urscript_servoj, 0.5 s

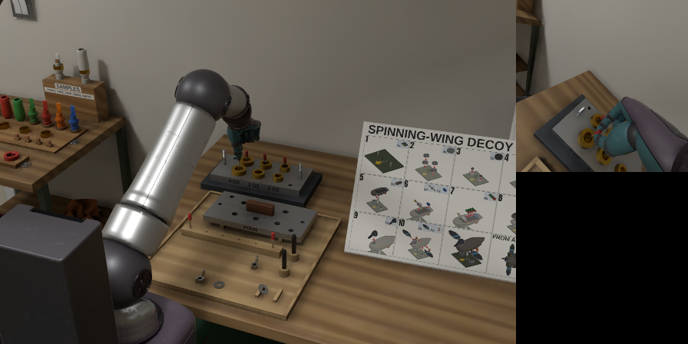R joints 8 54 22 65 -24 25 6, 767 78 99, 5 1 -100, 98 19 5, 0, tips 15 38 124, 16 55 126, 7 46 63, -10 42 56, -22 42 51. Torso joints 687. Base. Camera -688 -551 943, 81 32 -49, 36 -93 -1
servoj([0.1383, 0.9368, 0.3866, 1.1312, -0.4208, 0.4406, 0.1106])
rq_move(255)
set_thumb([0.015, 0.038, 0.124])
set_index([0.016, 0.055, 0.126])
set_middle([0.007, 0.046, 0.063])
set_ring([-0.010, 0.042, 0.056])
set_little([-0.022, 0.042, 0.051])
set_torso([0.687])
set_base([0.000, 0.000, 0.0000])

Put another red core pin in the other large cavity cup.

servoj([0.1318, 0.9566, 0.3732, 1.1402, -0.4256, 0.4098, 0.1177])
set_thumb([0.016, 0.050, 0.119])
set_index([0.019, 0.041, 0.121])
set_middle([0.007, 0.045, 0.063])
set_ring([-0.010, 0.043, 0.056])
set_little([-0.021, 0.042, 0.051])
set_base([0.000, 0.000, 0.0001])
